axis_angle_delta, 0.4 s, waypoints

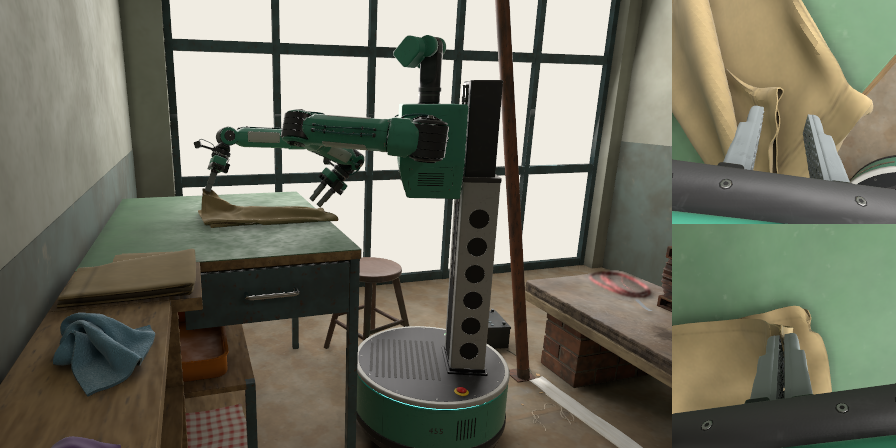R 848 -50 896, 27 36 -89, 45 -87 -21, 3. L 447 -102 850, 63 21 -75, -51 -62 -59, 36. Base. Camera 203 1714 1225, 9 -97 -25, -100 -10 1

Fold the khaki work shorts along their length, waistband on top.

right rotation: 1.00 0.04 -0.05 0.3; gripper: 0.2
left position: 1.4 0.4 -1.3; rotation: 0.34 -0.05 0.94 4.3
base: 0.0 0.0 0.0
